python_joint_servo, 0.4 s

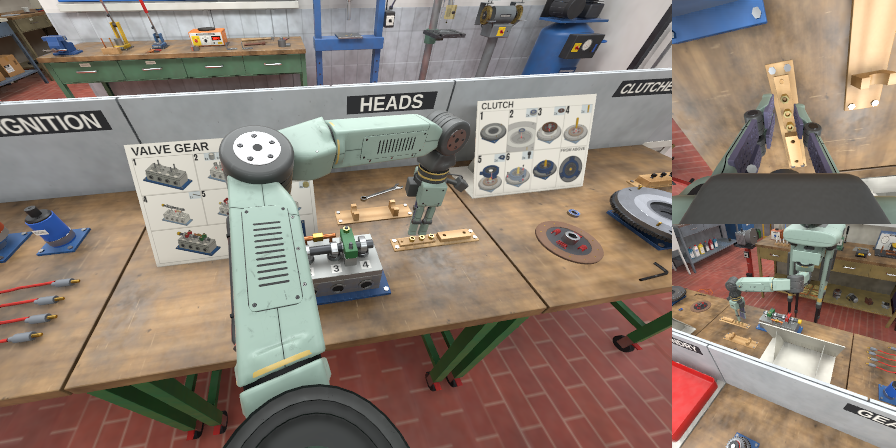R joints -12 109 95 91 71 85 24, 676 -304 78, -1 1 -100, 98 -19 -1, 25. Torso joints 611. Base. Head -10 44. Camera 237 -15 545, 71 -12 -69, -17 -98 0
arm.servo_j([-0.215, 1.904, 1.656, 1.597, 1.233, 1.489, 0.413])
arm.gripper.move(0.025)
torso.move(0.611)
base.move(0.000, 0.000, 0.000)
head.move(-0.174, 0.768)

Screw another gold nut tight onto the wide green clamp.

arm.servo_j([-0.213, 1.888, 1.674, 1.609, 1.254, 1.462, 0.382])
head.move(-0.172, 0.767)
